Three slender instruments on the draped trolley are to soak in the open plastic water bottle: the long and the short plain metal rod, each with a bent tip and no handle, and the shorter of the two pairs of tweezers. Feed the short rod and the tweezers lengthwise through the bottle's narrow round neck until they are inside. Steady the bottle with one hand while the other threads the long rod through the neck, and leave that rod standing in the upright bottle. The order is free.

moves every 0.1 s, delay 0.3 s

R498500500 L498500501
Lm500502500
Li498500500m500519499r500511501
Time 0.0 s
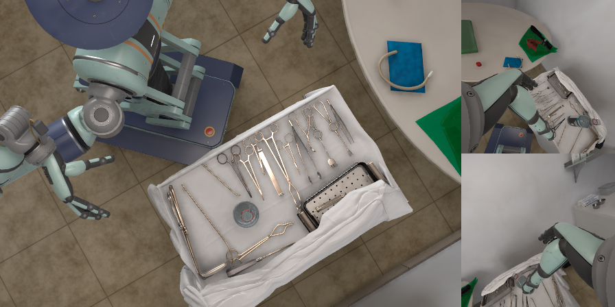C585 R433750252584555494491503400096t515488623i521606624m504606625r487607622e343783253 L534768338475564428410456493096t515512623i521394624m504394625r487393622e520772440

L499499500i496500500m500544485r500542494
Li495500500m502554462r502563467
Lm502539457r503549448
Li498500500m502516471r502521457
Lr501502478
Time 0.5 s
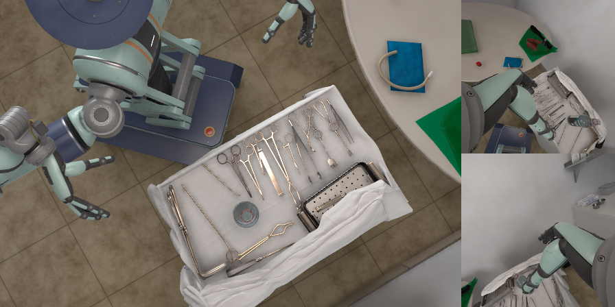C585 R433750252583555494491503400096t515488623i521606624m504606625r487607622e343783253 L534768338474564428411456493085t515512623i518395624m504430616r487425619e520772440

Lm500501494r500499492
Li500501500m500500495
L502506498t500497501i500504501r500500499
L509517494t500493501i500506501
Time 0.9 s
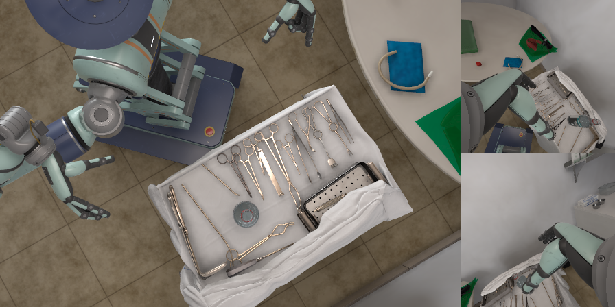C585 R433750252583555494491503400096t515488623i521606624m504606625r487607622e343783253 L534768338474564428411456493072t515512623i515395624m506457578r490460567e520772440

L516529490501497500500t500490501i500508501
L521538488503494500500t500489500i500510500
L522542487504492500500t500491499i500510497
L522543486504491500500t500491494i500510491
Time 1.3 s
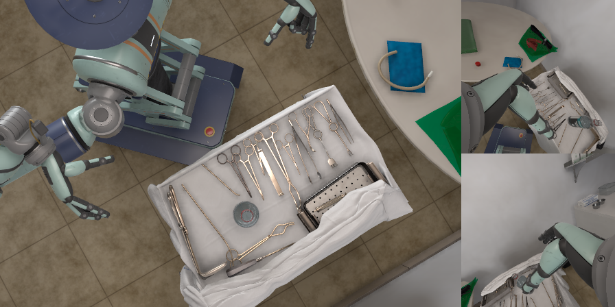C585 R433750252583555494491503400096t515488623i521606624m504606625r487607622e343783253 L538775336476565428411456491061t515505624i515402625m506456574r490460566e522776439

L522543486504491499500t500490488i500509487
L522544486505491499500t500489484i500509486e509516481
L522544486505491498500t501491488i501509491e508514480
L522543486505492497500t501491494i501509497
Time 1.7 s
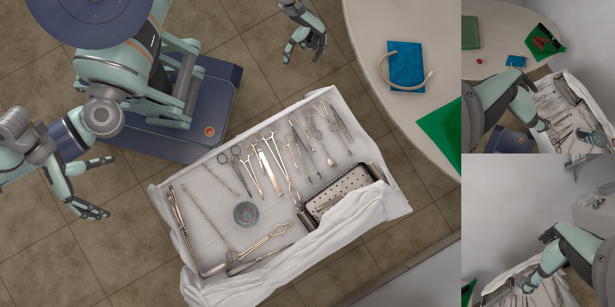C585 R433750252583555494491503400096t515488623i521606624m504606625r487607622e343783253 L547791331483568429412457480042t516493621i516416619m506456574r490460566e525782435

L522545486506493496500t501491498i501510500
L522544486506493496500t501490499i501505500
L521545486505493495500t500494500
L521545486505494494500t500498498i501506497m500500499r500500499e505518475
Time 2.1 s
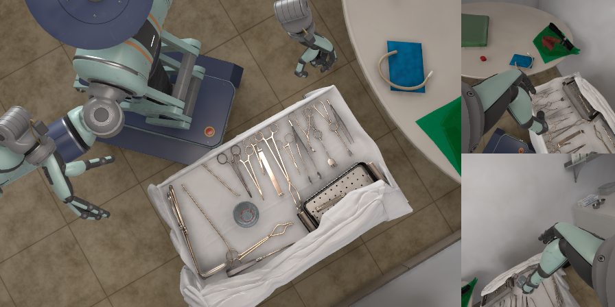C585 R433750252583555494491503400096t515488623i521606624m504606625r487607622e343783253 L558810326493574433414461466024t517481607i517428608m506456574r490460566e528788427

L521544487506496494500t499506500i500502500m501500500r500500499
L521544487507496493500t500503500m500500501r500501500
L520545487507497492500t501498501i500499501m500500501r500500501
Re503491497 L519547487507497492500t501496500e501523468
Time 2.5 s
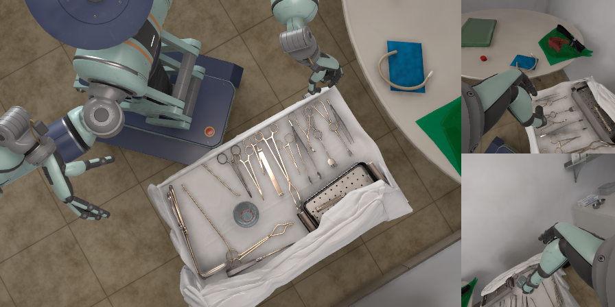C585 R433750252583555494491503400096t515488623i521606624m504606625r487607622e343783253 L569832319505580441415472455014t517475606i518435607m506456574r490460566e530794418

L518546487507498491500t500497499i500504499m500500499r500499500e499522469
L517544488507499490500t501489496i502512495m500500497r500500497e497523469
R498500501 L514543490506500490500t500499500i500499500m499500500r500500499e496525472
L511538492506501491500m500500501r500500501e495523474
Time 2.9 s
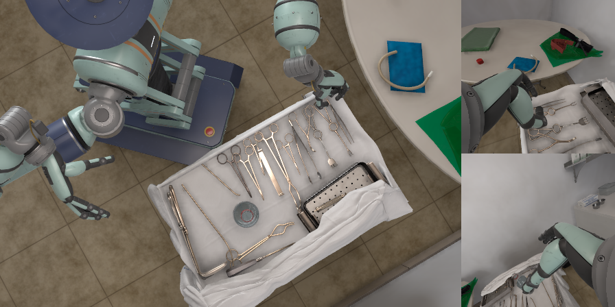C585 R433750252584555494491503400096t515488623i521606624m504606625r487607622e343783253 L577850315515585449415485450013t517474606i518434608m506457575r490460566e530802407

L507531495505501492500e495521479
L504522497504501494500r500500501e496514481
L500515499503500496500e496512487
L499505500e497508491
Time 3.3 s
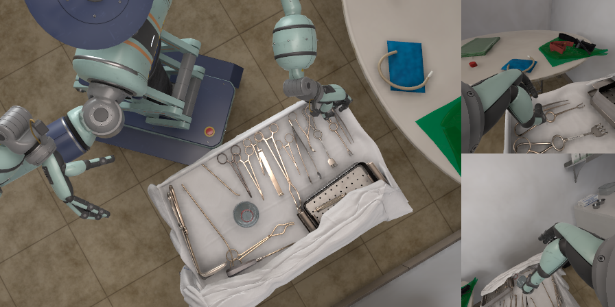C585 R433750252583555494491503400096t515488623i521606624m504606625r487607622e343783253 L584868311527586457413503451011t517472606i518434607m506457574r490460566e529810398

hold
hold
hold
hold
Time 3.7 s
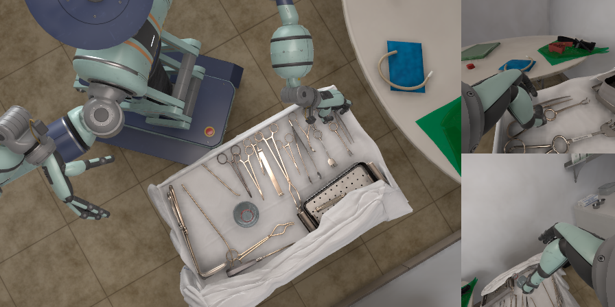C585 R433750253583555494491503400096t515488623i521606624m504606625r487607622e343783253 L585872310530586460413507451012t517472606i518434607m506457574r490460566e528812396

hold
L497498501
hold
hold
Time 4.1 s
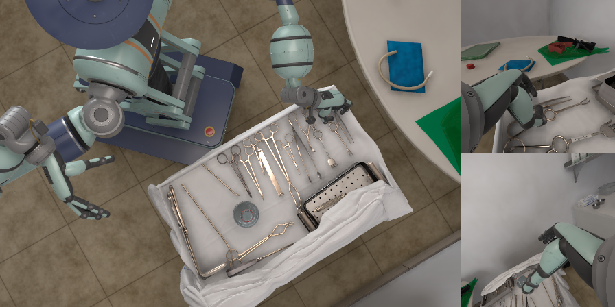C585 R433750253583555494491503400096t515488623i521606624m504606625r487607622e343783253 L585872310530586460413507451012t517472606i518434607m506457574r490460566e528812396

hold
hold
L498501502
L498503504
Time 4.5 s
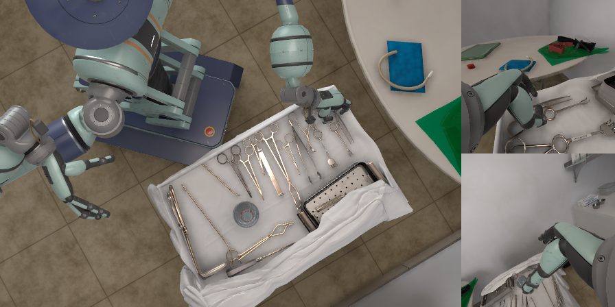C585 R433750253583555494491503400096t515488623i521606624m504606625r487607622e343783253 L584872310530586460413507451012t517472606i518434607m506457574r490460566e528812396

L497504504
L497504504
L498504504
L499505503
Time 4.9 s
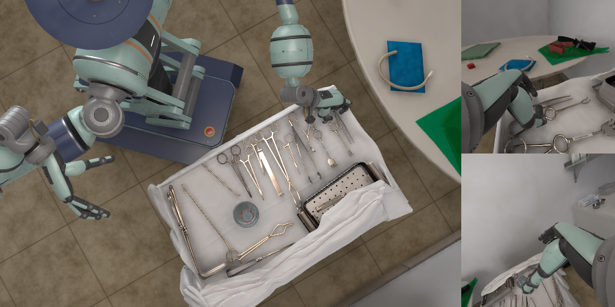C585 R433750253583555494491503400096t515488623i521606624m504606625r487607622e343783253 L584873311530586460413507451012t517472606i518434607m506457574r490460566e528813397

L498505501
L498505500
L499505500
L500505501
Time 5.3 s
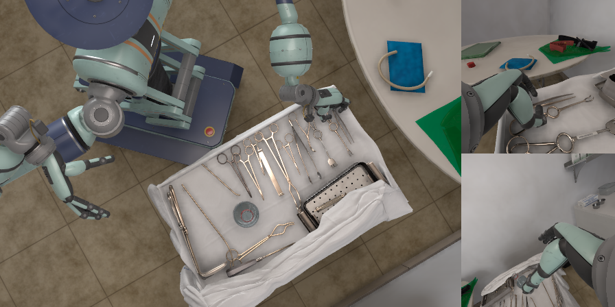C585 R433750253583555494491503400096t515488623i521606624m504606625r487607622e343783253 L584876312530587460413507451012t517472606i518434607m506457574r490460566e528814398

L500505502
L500504502
L501504502
L502504502
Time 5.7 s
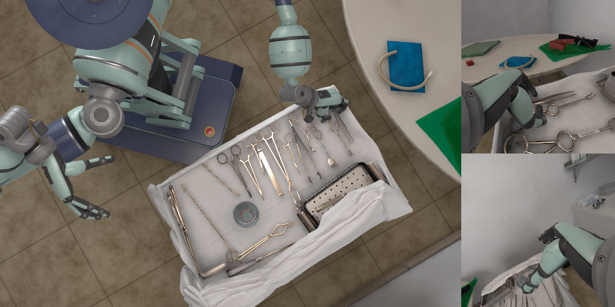C585 R433750253583555494491503400096t515488623i521606624m504606625r487607622e343783253 L584878312530587460413507451012t517472606i518434607m506457574r490460566e528816398

L501504502
L501504502
L501504502
L498498501
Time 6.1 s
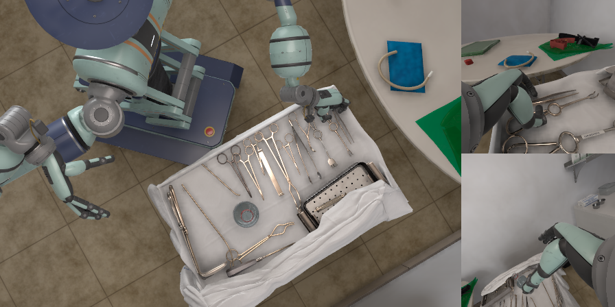C585 R433750253583555494491503400096t515488623i521606624m504606625r487607622e343783253 L585880313530587460413507451012t517472606i518434607m506457574r490460566e528817398

R499500500 Lt499500501
Lt499500501
hold
hold
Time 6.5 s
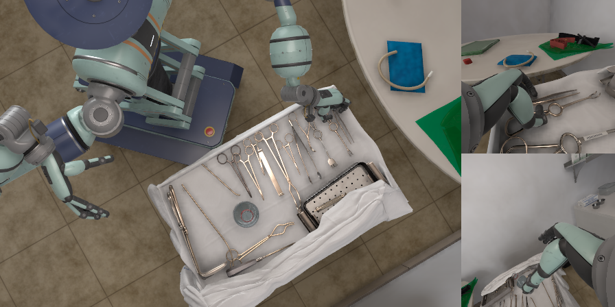C585 R433750253583555494491503400096t515488623i521606624m504606625r487607622e343783253 L585880313530587460413507451012t518472606i518434607m506457574r490460566e528817398

hold
L499501500
L499502500t500498500i500501500
L498502501t500495500i500505500
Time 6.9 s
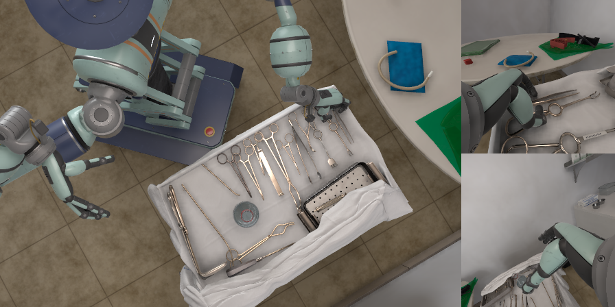C585 R433750253583555494491503400096t515488623i521606624m504606625r487607622e343783253 L585880313530587460413507451012t517472606i518433607m506457574r490460566e528817398

hold
Li501505500
Li501505500
Li501505500
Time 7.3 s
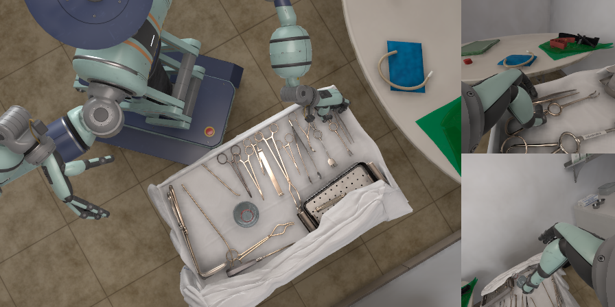C585 R433750253584555494491503400096t515488623i521606624m504606625r487607622e343783253 L585880313530586459413507451007t518469606i518436608m506457574r490460566e528818398

Lt499498500i500505500
Lt499497500i500505500
Lt499497500i500505500
Lt500500499i500501499
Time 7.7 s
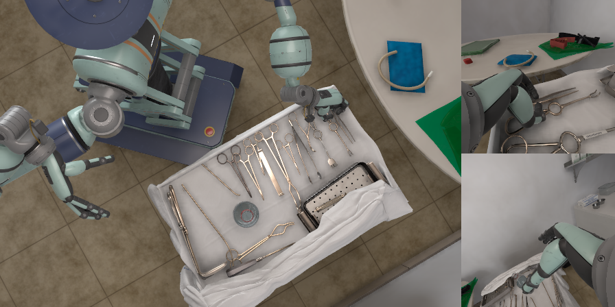C585 R433750253583555494491503400096t515488623i521606624m504606625r487607622e343783253 L585881313530586460413507451002t518467606i519442608m506457574r490460566e528818398

Lt500496497i501505496m500500498r500500498
Lt501491495i502508494m500500497r500500497
Lt501493497i501506497m500500497r500500497
L499497500t500496499i500504499m500500497r500500497
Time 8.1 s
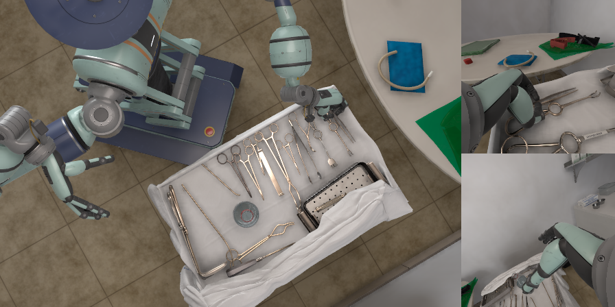C585 R433750253583555494491503400096t515488623i521606624m504606625r487607622e343783253 L585881313530587460413507451000t518466606i519445607m506457574r490460566e528818398

L498494500m500500497r500500497
L498490501i501504498m500500497r500500497
L497487502t501495498i501505498m500500497r500500497
L497484502
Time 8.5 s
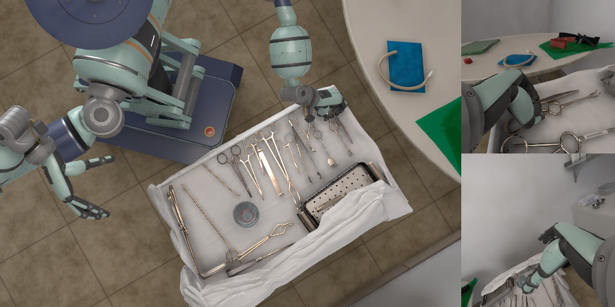C585 R433750253583555494491503400096t515488623i521606624m504606625r487607622e343783253 L585881313530587460413507451000t517465606i519446608m507456570r490459562e528817398

L496482502m500500497r500499497
L496480502
L496479502e501490500
L497480502t501495498i501505497m500499498r500499499e501490499
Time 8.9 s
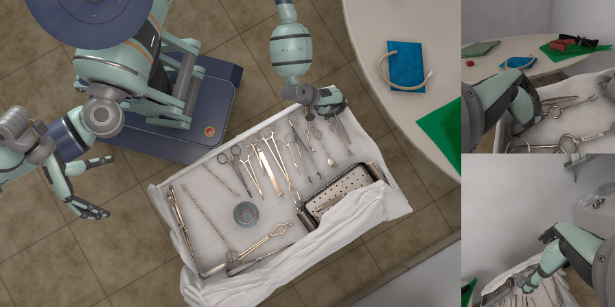C585 R433750253583555494491503400096t515488623i521606624m504606625r487607622e343783253 L585875313530586460413507451000t518465606i519446608m507456567r490459559e528815399

L497482502e501492497
L497489502
hold
hold
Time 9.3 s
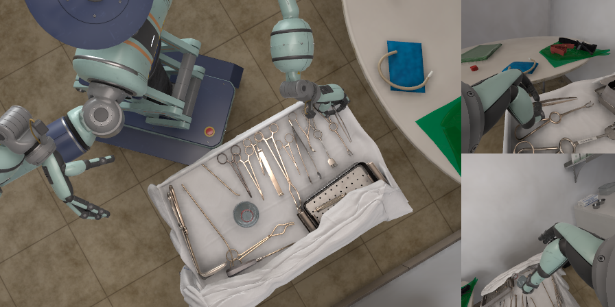C585 R433750253583555494491503400096t515488623i521606624m504606625r487607622e343783253 L584867314530586460413507451000t518465606i519446608m507455563r490458556e529810401

hold
R503504494501495501500 L500486492500501499500
R509510486502490501500 L501473484499503498500
R517516474502486502500 L501470480497507493500t501494497r500499499
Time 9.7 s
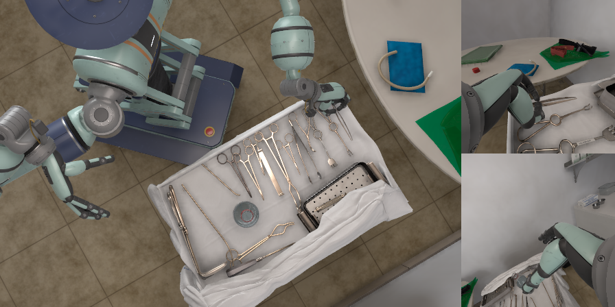C585 R433750253583555494491503400096t515488623i521606624m504606625r487607622e343783253 L584865314530587460413507451000t518465606i519446608m507455563r490458556e530809401

R524521466502484502500 L500477481495511489500t501495498
R529524465502484503500e523523472 L499482483495513487500t501494497e500500502
R530525466502484503500e509517489 L499483484495514487500t501495498e500501502
R527528466501486502500e505513495 L497483484495514487500e500501500
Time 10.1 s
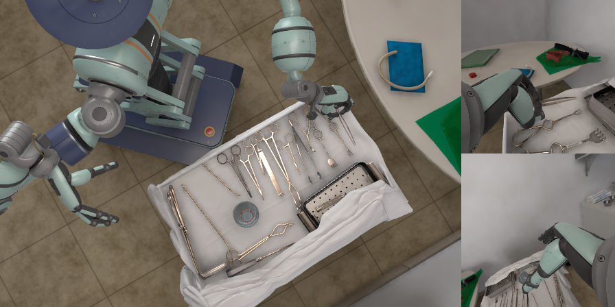C585 R439755245582557508506505400096t515488623i521606624m504606625r487607622e352793240 L584856308532583455411511457000t518464606i519446608m507455563r490457556e530806400

R527532466501486501500 L496484484495514487500
R528536467500487501500 L496483482495515487500
R528538468500488502500 L496484482496515486500
R526540472500489501500 L496485482497514486500i501505496
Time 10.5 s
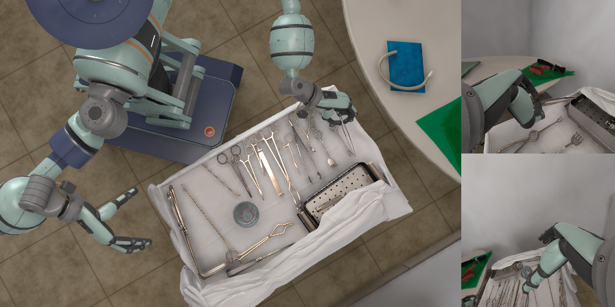C585 R453769230575559530531509405096t515488623i521606624m504606625r487607622e353803238 L584848299537572441407528476000t518464606i519446608m507455563r490457555e530805402

R524541474499489501500 L495484483497514486500i501505497
R522544476499490500500 L493483482498515486500e499505495
R521547479499492500500e512502489 L493484483498515486500e499504494
R519548482498493500500 L493484482499514486500
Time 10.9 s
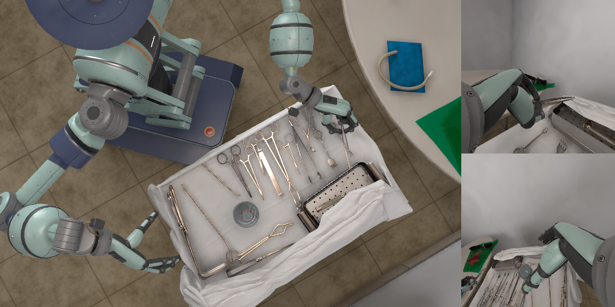C585 R465785219567561543548510413096t515488623i521606624m504606625r487607622e355806237 L583842291537562430411545494000t518465607i519446608m507455563r490457555e530807403

R519550485498493500500 L492484483499514486500t500494497
R516549488498494499500 L491482483500514486500
R514550492497495498500e512502490 L490483483501514486500
R512548495497496498500e512503490 L488482482501514485500
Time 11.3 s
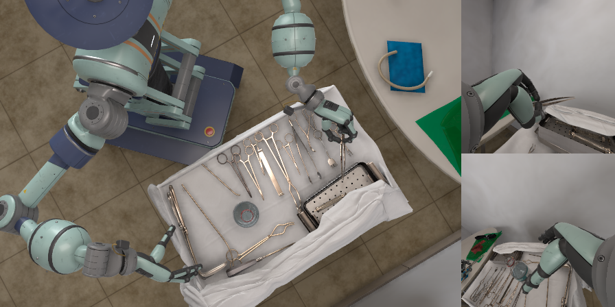C585 R474806212561562550558508419096t515488623i521606624m504606625r487607622e356809236 L581835283533554422423562511000t518465607i519446608m507455563r490457555e530807402

R511544498497497499500e513501489 L487482482502515485500
R509534501497498498500 L487481482502514485500e496519486
R506525504497499498500 L486480484503513485500e495522487
R502514503 L483480484503513485500t501494497e494522486
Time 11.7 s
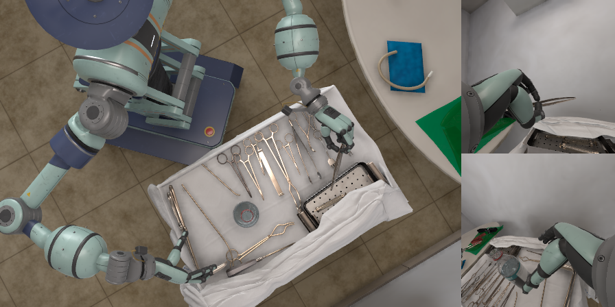C585 R480827209559562552564504423096t515488623i521606624m504606625r487607622e358811235 L577828275527550417441576527000t518465607i519446608m507455563r490457555e529809400

R500505502499500500500 L480478483504513484500t501495497e493524482
L480479484505512484500e490532479
L481479485505511485500
L481480486506510485500
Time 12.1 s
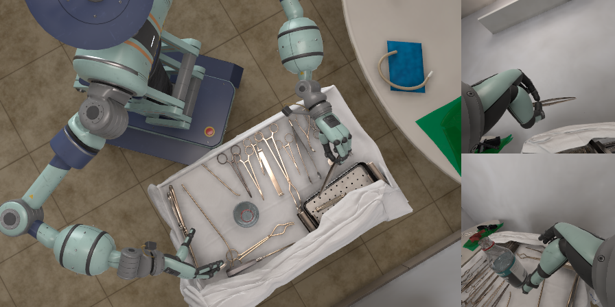C585 R482834211559563550564500424096t515488623i521606624m504606625r487607622e358812235 L571821267521549416465585541000t518465607i519446608m507455563r490457555e528813396

R498499500 L478481486507510484500t500494497
L477479486507510483500
L477480486507509484500
L475480485508509484500t501495497
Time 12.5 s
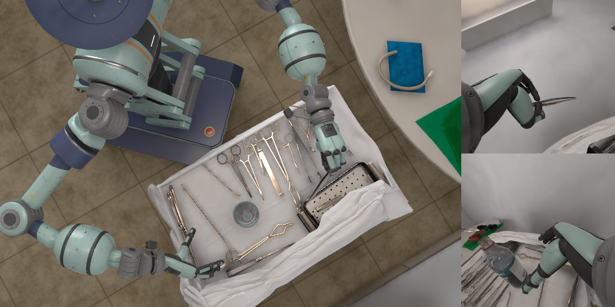C585 R482834211559563550564500424096t515488623i521606624m504606625r487607622e358811235 L565815260519553417491585552000t518465607i519446608m507455563r490457555e526819389

L475481486509508484500
L474481486510507483500
L474482487510507483500e497470480
L473482487510506484500e496465482
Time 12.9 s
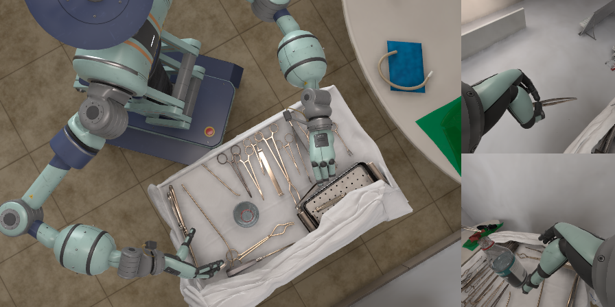C585 R482834210559563550564500424096t515488623i521606624m504606625r487607622e358811235 L557808254521558421517577561000t518465606i519446608m507455563r490457555e525814382

Re510498491 L473483488510506484500e494461483
L471483488510505483500e491459483
L471484489511505483500e488464480
L470484489511504483500e485468479
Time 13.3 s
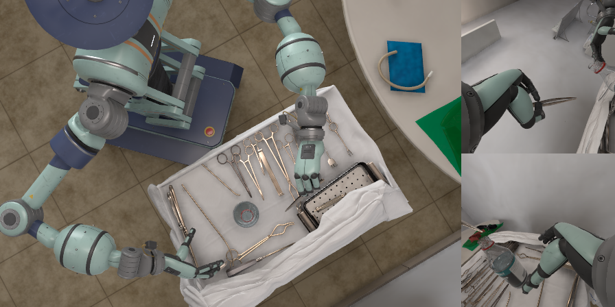C585 R482834210559563550564500424096t515488623i521606624m504606625r487607622e358812235 L547802248528563428540561568000t518465606i519446608m507455563r490457555e524796378

L469485489511503484500e483472478
L468486490511503484500e482476478
L468485491511502483500e481479478
L466487491511502483500e478479478
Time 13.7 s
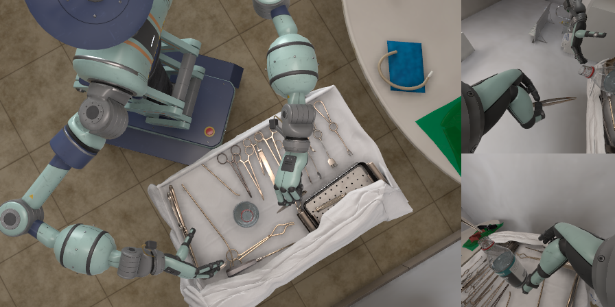C585 R482834210559563550564500424096t515488623i521606624m504606625r487607622e358812235 L538796244538565434555541573000t518465606i519446608m507455563r490457555e518778372

L464488491511502484500e475480478
L463488492508501488500e477483481
L461490493505500492500e480488484
L466495496502500496500e490498488
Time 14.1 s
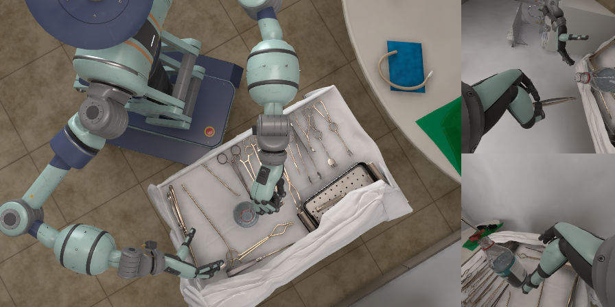C585 R482834210559563550564500424096t515488623i521606624m504606625r487607622e358812235 L524790239553564444565512575000t518465606i519446608m507455563r490457555e508764364

L473499498e498507492
L484501499
hold
hold
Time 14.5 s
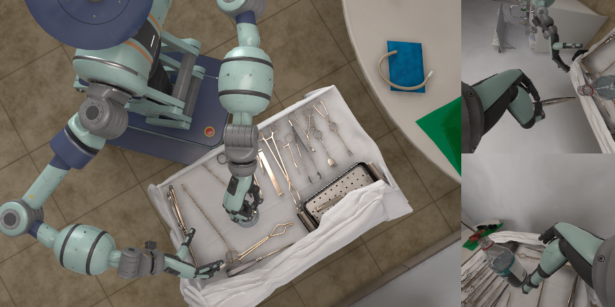C585 R482834210559563550564500424096t515488623i521606624m504606625r487607622e358812235 L512788236557563447566503575000t518465606i519446608m507455563r490457555e501758360

hold
hold
hold
L498500502
R497499499
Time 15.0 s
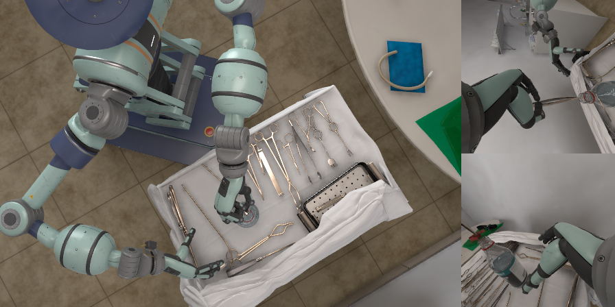C585 R482834210559563550564500424096t515488623i521606624m504606625r487607622e358812235 L510788236557563447566503575000t518465606i519446608m507455563r490457555e501758360

hold
hold
hold
R499499500 L500504501501500500500
L502510501
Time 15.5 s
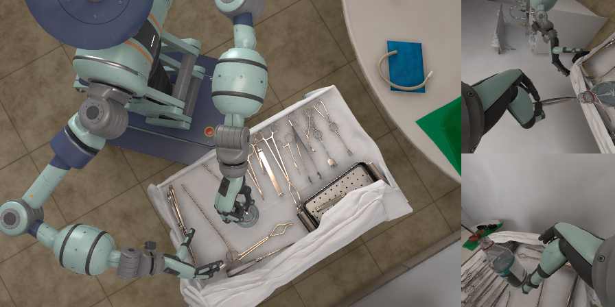C585 R482834210559563550564500424096t515488623i521606624m504606625r487607622e358812235 L510788236557563447566503575000t518465606i519446608m507455563r490457555e501758360

L501513500
L499512500e510521496
L498512500e511523496
L498513500e510522496
L499513500e508519496
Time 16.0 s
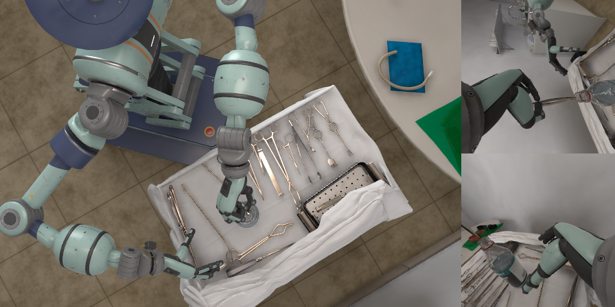C585 R482834210559563550564500424096t515488623i521606624m504606625r487607622e358812235 L511792236557563448566503575000t518465606i519446608m507455563r490457555e503760360

L498514500e509522496
L498515500e510525496
L498516500e509525496
L498519500e509526496
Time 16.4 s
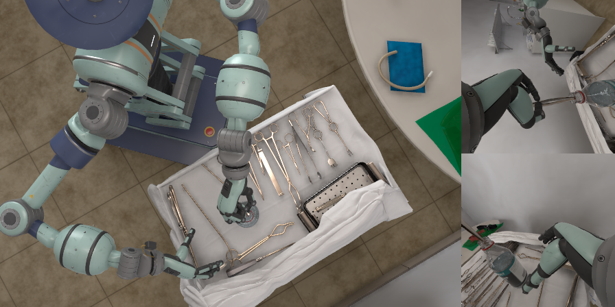C585 R482834210559563550564500424096t515488623i521606624m504606625r487607622e358812235 L511799235557563448566503575000t518465606i519446608m507455563r490457555e505765359

L498520499e509529496
L498523499e508529495
L499525499e507530496
L499524499e507532497
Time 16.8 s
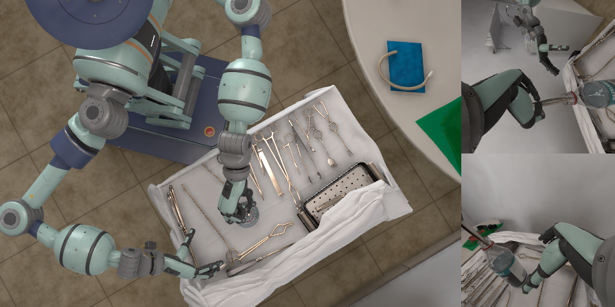C585 R482833210559563550564500424096t515488623i521606624m504606625r487607622e358812235 L512806235557563448566503575000t518465606i519446608m507455563r490457555e508772358

L499521499t500496498i500503498e505527496
L498513500t500499499i500501499
Lt500501500i500499500
hold
